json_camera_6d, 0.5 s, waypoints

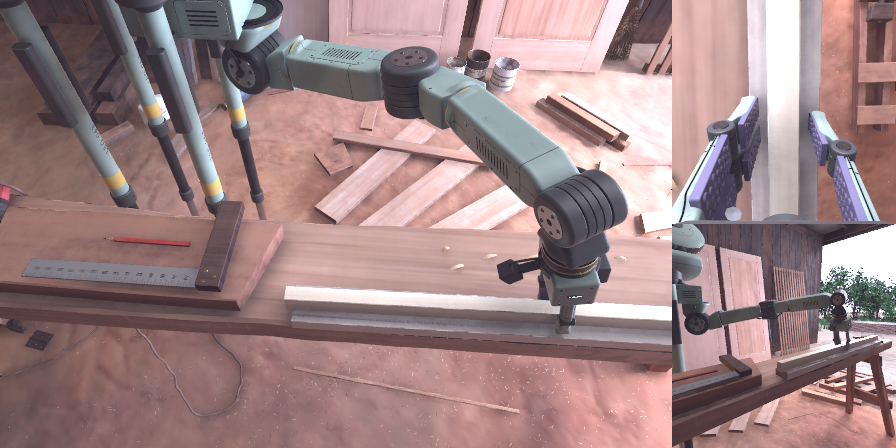R 341 131 648, 30 60 74, -7 79 -61, 42. Camera 646, 0 -62 -79
{"arm": {"position": [0.341, 0.131, 0.648], "rotation": [0.951, -0.132, -0.280, -0.071, 0.788, -0.612], "gripper": 0.042}}

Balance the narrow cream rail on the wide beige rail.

{"arm": {"position": [0.335, 0.118, 0.633], "rotation": [0.951, -0.131, -0.280, -0.072, 0.788, -0.612], "gripper": 0.052}}
